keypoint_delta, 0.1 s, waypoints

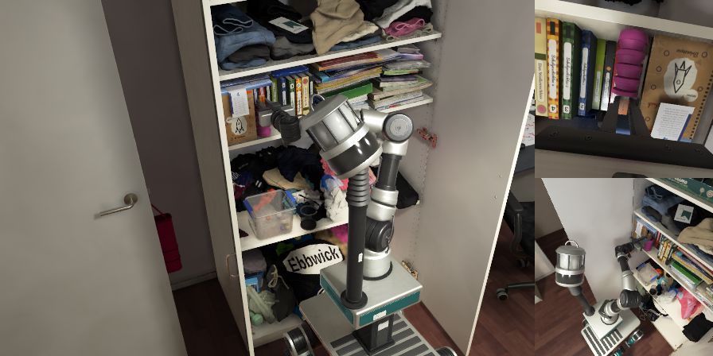R -69 756 1716, -35 3 93, -93 0 -35, 20. Camera 2110, -4 54 84, 100 7 0

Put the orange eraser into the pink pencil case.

R499504500498499498506499502
